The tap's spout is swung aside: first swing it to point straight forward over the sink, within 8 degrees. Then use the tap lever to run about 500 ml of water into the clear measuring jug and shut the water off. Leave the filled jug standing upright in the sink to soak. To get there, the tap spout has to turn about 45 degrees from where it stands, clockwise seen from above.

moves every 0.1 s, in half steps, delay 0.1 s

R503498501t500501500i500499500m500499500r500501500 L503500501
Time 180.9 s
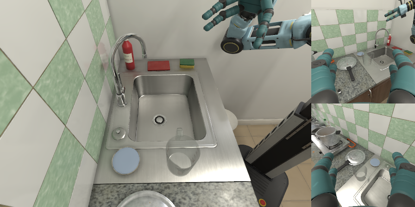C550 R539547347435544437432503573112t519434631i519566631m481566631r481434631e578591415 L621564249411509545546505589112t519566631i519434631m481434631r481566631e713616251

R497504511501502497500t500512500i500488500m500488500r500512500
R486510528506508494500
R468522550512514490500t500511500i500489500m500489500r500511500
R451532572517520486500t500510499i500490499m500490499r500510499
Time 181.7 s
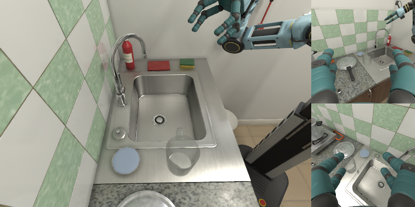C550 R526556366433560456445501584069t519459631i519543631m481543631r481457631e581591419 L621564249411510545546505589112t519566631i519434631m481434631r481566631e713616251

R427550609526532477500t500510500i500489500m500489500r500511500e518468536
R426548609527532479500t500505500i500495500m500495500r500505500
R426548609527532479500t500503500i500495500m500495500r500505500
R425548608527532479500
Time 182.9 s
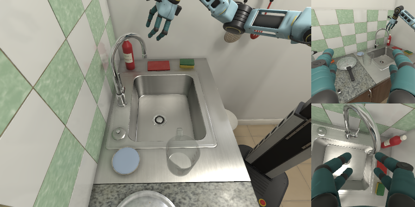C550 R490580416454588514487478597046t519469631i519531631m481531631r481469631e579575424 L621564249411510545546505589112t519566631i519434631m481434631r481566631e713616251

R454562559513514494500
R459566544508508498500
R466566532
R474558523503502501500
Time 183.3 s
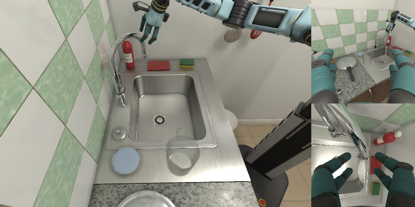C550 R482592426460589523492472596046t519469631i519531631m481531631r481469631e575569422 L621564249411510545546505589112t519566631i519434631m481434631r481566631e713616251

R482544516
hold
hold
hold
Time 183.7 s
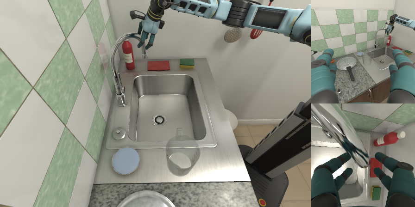C550 R479598428460589524493471595046t519469631i519531631m481531631r481469631e575568422 L621564249411510545546505589112t519566631i519434631m481434631r481566631e713616251

hold
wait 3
R506496498
hold
hold
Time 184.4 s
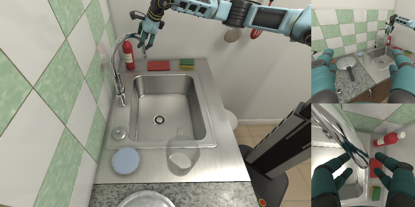C550 R479598428460588524493471595046t519469631i519531631m481531631r481469631e575569422 L621564249411510545546505589112t519566631i519434631m481434631r481566631e713616251

hold
Rt500501500i500498500m500498500r500502500
Rt500512500i500488500m500488500r500512500
hold
Rt500512500i500487500m500487500r500513500
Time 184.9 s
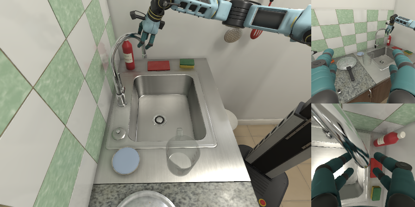C550 R479598428460588524493471595030t519477631i519524631m481524631r481476631e575569422 L621564249411510545546505589112t519566631i519434631m481434631r481566631e713616251

Rt500503499i500494499m500494499r500506499
Rt500508497i500487496m500487496r500513496
Rt500504499i500495498m500495498r500505498
R513498489498504501500t500508498i500488496m500488496r500512496
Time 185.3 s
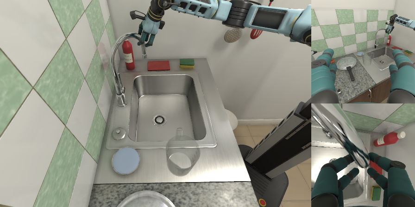C550 R479598428460588524493471595012t519485629i519514630m481512629r481488629e575569422 L621564249411510545546505589112t519566631i519434631m481434631r481566631e713616251

R527498473495510504500t500508498i500487495m500489496r500511496
R541496451491516505500t500503499i500494498m500496499r500504499
R550496432490522507500t500501500i500497499m500501501r500500501
R551496417488526508500m500502501r500499501
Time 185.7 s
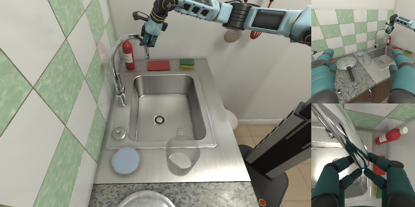C550 R483598423460588524499473596010t519487630i519513630m481509628r481491628e577572423 L621563249411510545546505589112t519566631i519434631m481434631r481566631e713616251

R550498405486528509500t500501500i500498499m500502501r500498501
R541498399486530509500t500501500m500502501
R533498397485530507500i500498500r500498501
R523498407485526507500t499500500i500498500m500502501r500497501
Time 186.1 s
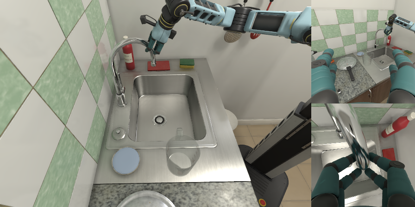C550 R491598407460588525518481597013t519486630i519515630m481511629r481489629e578575423 L621564249411510545546505589112t519566631i519434631m481434631r481566631e713616251

R515498422487520506500i500498500m500502501
R508500447491514505500t500499500i500498499m500503501
R505500469i500498499m500503501r500498500
Rm500503501
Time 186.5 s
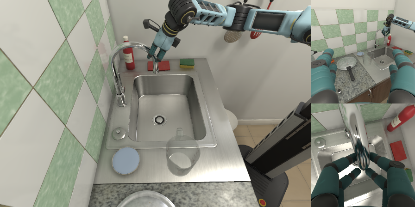C550 R492598397460588524528486595015t518485631i519516631m481513630r481487630e576573422 L621564249411510545546505589112t519566631i519434631m481434631r481566631e713616251

Ri500499500r500498501
R504498499m500500501r500500501
Rt500501500i500497499m500498500r500501500
Rr500502499 L504500499
Rt500500499i500498499m500499499r500500499
R504496499t500496500i500504500m500505500r500495500
Rt500491501i500508501m500509501r500490501
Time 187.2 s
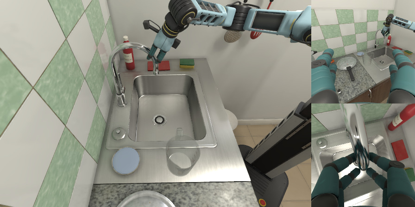C550 R492598396460588524528487595014t519485630i519515631m481514630r481486630e576572422 L621564249411510545546505589112t519566631i519434631m481434631r481566631e713616251

Rt500491501i500509501m500510501r500489501
Ri500507500
Rr500496500
hold
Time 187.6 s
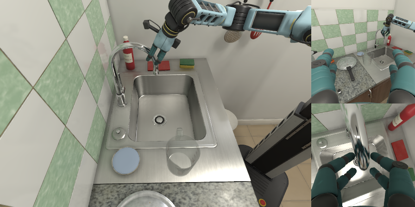C550 R492597396459588524528487595032t519476631i519524631m481523631r481476631e576572422 L621564249411510545546505589112t519566631i519434631m481434631r481566631e713616251

Ri500501500
hold
R504496501
R511484496
R520464491
R530448476500496500500
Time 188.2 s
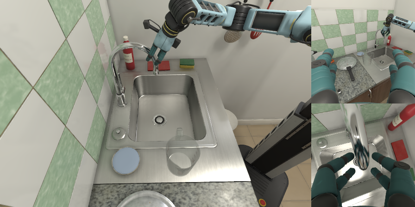C550 R493596396459588524528487595033t519475631i519525631m481524631r481475631e576572422 L621564249411510545546505589112t519566631i519434631m481434631r481566631e713616251

R541438456499488498500
R542456432497476499500
R536486413495464497500
R528516403494456495500
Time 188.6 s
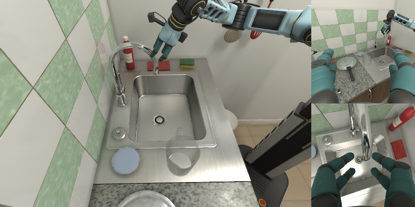C550 R497589390458588521523487597034t519475631i519525631m481524631r481475631e575571422 L621564249411510545546505589112t519566631i519434631m481434631r481566631e713616251

R524532398494452495500
R521540395492450496500
R523544394492448496500
R523544394492448496500
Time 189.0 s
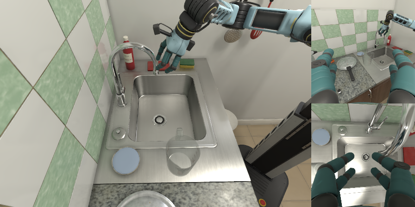C550 R501594372456590507495490599034t519475631i519525631m481525631r481475631e574569421 L621564249411510545546505589112t519566631i519434631m481434631r481566631e713616251

R523544394492448496500
R523544394490448495500
R521544395490448495500
R521542395491448497500
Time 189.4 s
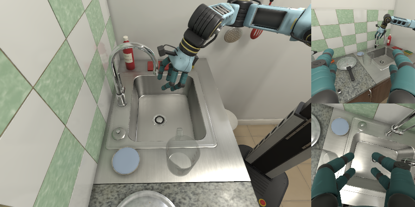C550 R503600357458591494471493595034t519475631i519525631m481525631r481475631e572566419 L621564249411510545546505589112t519566631i519434631m481434631r481566631e713616251

R519542395491448497500
R521542395491448497500
R521542393491448497500e470434444
R518552404492452496500e472450444
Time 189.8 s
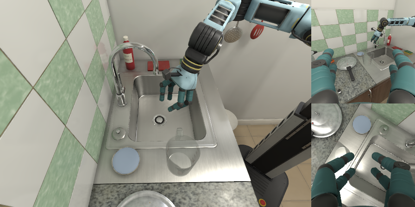C550 R506607339464591479445497583034t519475631i519525631m481525631r481475631e568555415 L621564249411510545546505589112t519566631i519434631m481434631r481566631e713616251

R515566422493460498500e471468442
R512574446493472498500
R507568470
R505550488
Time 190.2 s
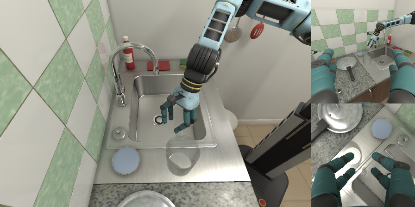C550 R509618325472591469427501568034t519475631i519525631m481525631r481475631e563548404 L621564248411510545546505589112t519566631i519434631m481434631r481566631e713616251

R504530499
hold
hold
hold
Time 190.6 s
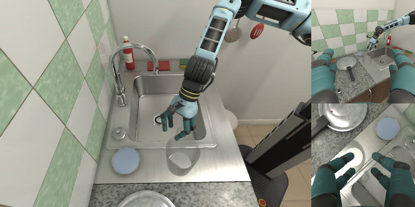C550 R509623324473591467426502567034t519475631i519525631m481525631r481475631e563549404 L621564249411510545546505589112t519566631i519434631m481434631r481566631e713616251

hold
R499520496
R498542492
R495566491e484490455
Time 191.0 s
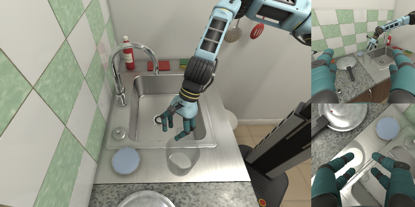C550 R509624324473590467426502567034t519475631i519525631m481525631r481475631e563549403 L621564249411510545546505589112t519566631i519434631m481434631r481566631e713616251

R493576490e482486443
R493574490e483486438
R493564492e484494442
R497542497e489496457
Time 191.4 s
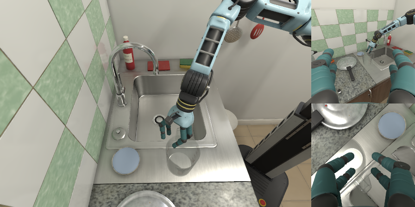C550 R507635322473591467426502567034t519475631i519525631m481525631r481475631e560547395 L621564249411510545546505589112t519566631i519434631m481434631r481566631e713616251

R500522500
hold
hold
hold
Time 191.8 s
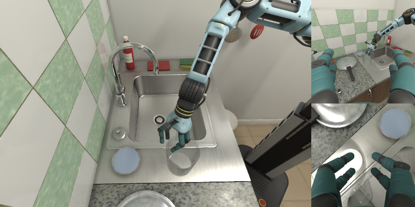C550 R506641322473591467426502567034t519475631i519525631m481525631r481475631e559547390 L621564249411510545546505589112t519566631i519434631m481434631r481566631e713616251

hold
Rt500505500i500495500m500494500r500504500
hold
Rt500505500i500495500r500504500
Rt500505500i500495500m500494500r500504500
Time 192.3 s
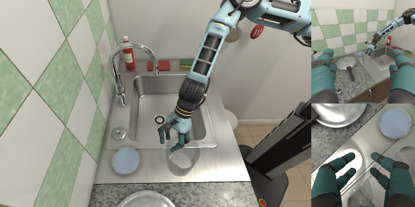C550 R506641322473590467426502567027t519478631i519522631m481521631r481477631e559547390 L621564249411510545546505589112t519566631i519434631m481434631r481566631e713616251

Rt500505500i500495500m500494500r500504500
Rt500505500i500495500m500494500r500504500
Rt500505500i500495500m500494500r500504500
Rt500505500i500495500m500494500r500504500
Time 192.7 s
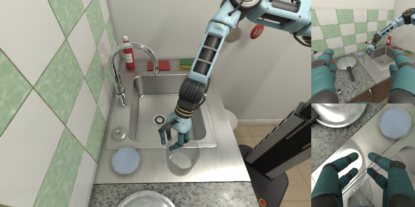C550 R506641322473590467426502567015t519485631i519516631m481514631r481482631e559546390 L621564249411510545546505589112t519566631i519434631m481434631r481566631e713616251

Rt500505500i500495500m500494500r500504500
Rt500505500i500495500m500494500r500504500
Rt500505500i500495500m500494500r500504500
Rt500506500i500495500r500504500
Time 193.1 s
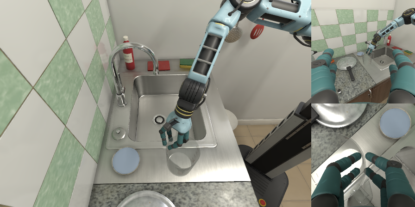C550 R506641322473590467426502567004t519490631i519511631m481508632r481487631e559546390 L621564249411510545546505589112t519566631i519434631m481434631r481566631e713616251

Rt500500499i500495500m500499499r500499500
Rt500505497i500494497m500492496r500506498
Rt500514492i500479488m500478487r500520490
Rt500523487i500469478m500468478r500532480
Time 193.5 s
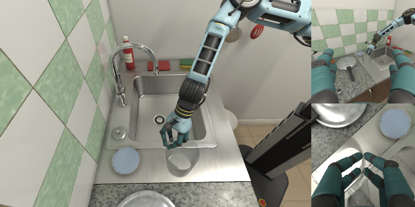C550 R506641322473590467426502567000t519492631i519508631m481505631r481488631e559546390 L621564249411510545546505589112t519566631i519434631m481434631r481566631e713616251

R503486501499500498500t500518490i500475484m500475484r500526485
R503464501496496495500t500517491
R505442517491500490500
R512432544488508489500t500518490i500474483m500474483r500527484
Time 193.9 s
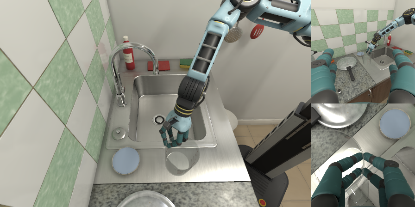C550 R506638322475591466425503566000t518494630i519507630m481503630r481490630e559546391 L621564248411510545546505589112t519566631i519434631m481434631r481566631e713616251

R519438574488518489500t500520488i500471480m500471480r500530481
R524460597491528492500t500523487i500468477m500468477r500533478e555568629
R531482604492532496500t500523486i500467475m500467475r500534476e572642635
R536496608495538497500e597706616
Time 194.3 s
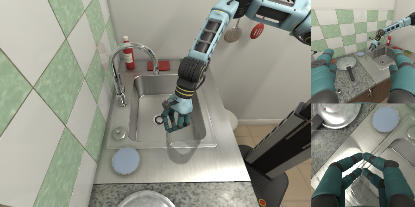C550 R508629334475590464432511573000t518494630i519506630m481503630r481490630e565550408 L621564249411509545546505589112t519566631i519434631m481434631r481566631e713616251

R536500621495546497500e616706589
R535500636496552499500
R534500647497554499500
R536500652499554498500
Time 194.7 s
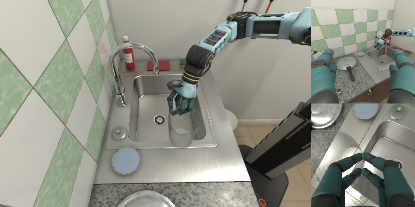C550 R514629352468589466451515586000t518494630i519506630m481503630r481490630e582581425 L621564249411510545546505589112t519566631i519434631m481434631r481566631e713616251

R536500654499554498500
R536500652499554498500
R535500650499554498500
R534500642499550498500
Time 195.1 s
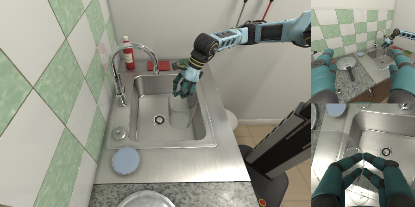C550 R519629379460588476481517597000t518494630i519506630m481503630r481490630e605595431 L621564249411510545546505589112t519566631i519434631m481434631r481566631e713616251

R533500632499546498500
R529498611499540498500
R523498587499532498500
R516498556
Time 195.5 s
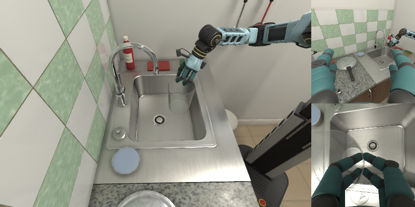C550 R523629396456589484501518598000t518494630i519506630m481503630r481490630e615597432 L621564249411510545546505589112t519566631i519434631m481434631r481566631e713616251

hold
hold
hold
hold
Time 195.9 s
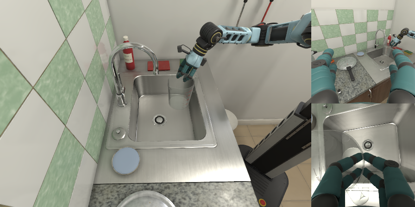C550 R524630401456589487507518598000t518494630i519506630m481503630r481490630e619597432 L621564249411510545546505589112t519566631i519434631m481434631r481566631e713616251

hold
R504500501t501523486m500468476r500534475 L504502501
R504510501e501510502 L504510501e500512500
R503524501e501524502 L504524501e500526500
R503540501e500542500 L504542501e500542500
R502554499e502552499 L502558499e501554504
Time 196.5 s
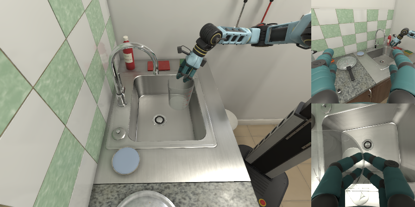C550 R524631401456589487507518598000t519494630i519506630m481503630r481490630e619598433 L621565249411510545546505589112t519566631i519434631m481434631r481566631e713617251

R502562499e504558499 L502566499e504560507
R504560501e502558499 L504562499e502560506
R504556501e502558499 L504558501e501558502
R504558501e502558499 L504558501e501558502
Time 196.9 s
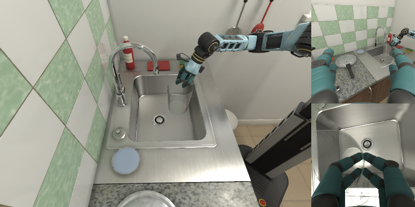C550 R524641401456589487507518598000t519494630i519506630m481503630r481490630e619607432 L621575249411509545546505589112t519566631i519434631m481434631r481566631e714626252

R504556501e500556500 L504556501e502556499
R503554501e500556500 L504556501e500556500
R502554499e500556500 L504554501e500556500
R502552499e500556500 L503554501e500556500
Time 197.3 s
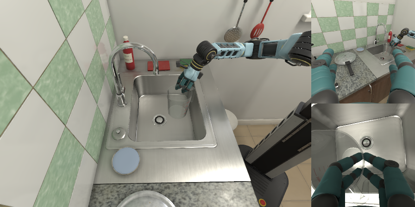C550 R524651401456589487507518598000t519494630i519506630m481503630r481490630e619618432 L621585249411510545546505589112t519566631i519434631m481434631r481566631e714637252

R504552499e500556500 L503554501e499554498
R504550501e500556500 L503552501e499554498
R504544501r500535474e498554501 L504546499e496552495
R503532501e498546501 L504534499e495542491
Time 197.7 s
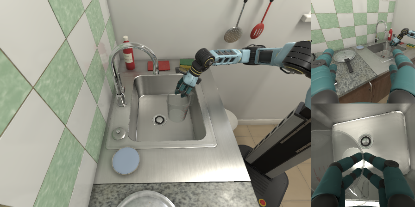C550 R524660401456589487507518598000t519494630i519506630m481503630r481490630e619627432 L621594249411510545546505589112t519566631i519434631m481434631r481566631e713646252

hold
hold
L504502501
hold
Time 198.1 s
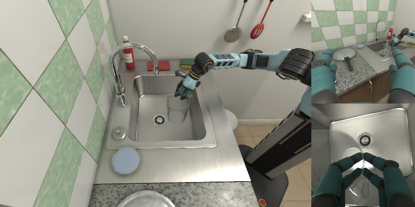C550 R524663401456589487507518598000t519494630i519506630m481503630r481490630e619631433 L621597249411510545546505589112t519566631i519434631m481434631r481566631e713649251

hold
hold
R487506504500502500500
R466516511
R439528519502502499500
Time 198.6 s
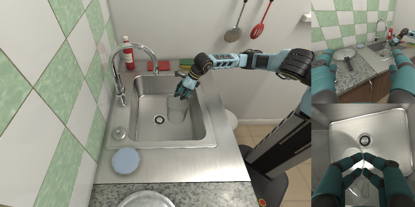C550 R522664402456589487508518598000t519494630i519506630m481503630r481490630e617630432 L621597249411510545546505589112t519566631i519434631m481434631r481566631e713649251

R420538527504502501500
R405546532506504500500t500523487m500469477
R400550534508504499500
R408550533
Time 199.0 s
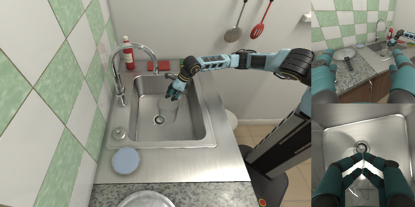C550 R510671405457590490509516598000t518494630i519506630m481503630r481490630e609629432 L621597249411510545546505589112t519566631i519434631m481434631r481566631e713649251

R425546528507502502500
R454544519505502503500
R476540510
R493534504
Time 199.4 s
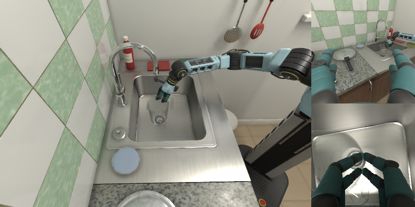C550 R498679409457590493510512599000t518494630i519506630m481503630r481490630e597627429 L621597249411510545546505589112t519566631i519434631m481434631r481566631e713649251

R501528502
R503518501
hold
hold
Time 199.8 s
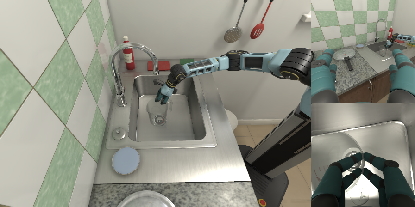C550 R497683410457590494510512599000t518494630i519506630m481503630r481490630e596628428 L621597249411510545546505589112t519566631i519434631m481434631r481566631e713649251

hold
Rt500517491i500474483m500475485r500528482
Rt500506497i500490495m500491496r500511495
Rt500499500i500501500m500501500r500499500
Rt500497500i500503500m500503500r500497500
Rt500495500i500505500m500505500r500495500
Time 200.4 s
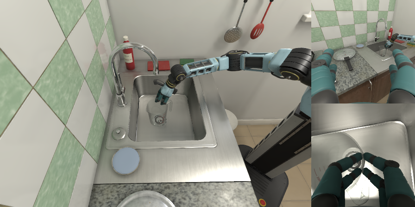C550 R498683410456590494510512599000t518492631i519508630m481505631r481488631e596628428 L621597249411510545546505589112t519566631i519434631m481434631r481566631e713649251

Rt500484500i500517500m500520500r500484500
Rt500482500m500521500r500484500
Rt500488500i500512500m500515500r500491500
Rt500497500i500505500m500506500r500499500
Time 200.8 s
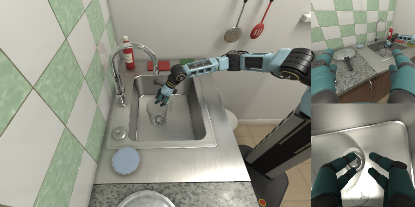C550 R497684410457590494510512599029t518476631i519521631m481522631r481475631e596628428 L621597249411510545546505589112t519566631i519434631m481434631r481566631e713649251

hold
hold
R502496499
R504492501
R508474499
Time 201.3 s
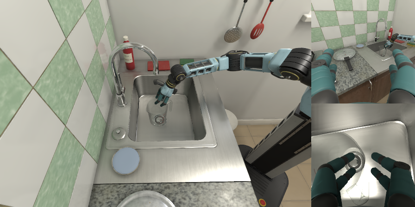C550 R497683410457590494510512599032t518476631i519524631m481524631r481476631e596628428 L621597249411510545546505589112t519566631i519434631m481434631r481566631e713649251

R511452501
R505422503501498504500
R492398502503496510500
R464390505504492520500
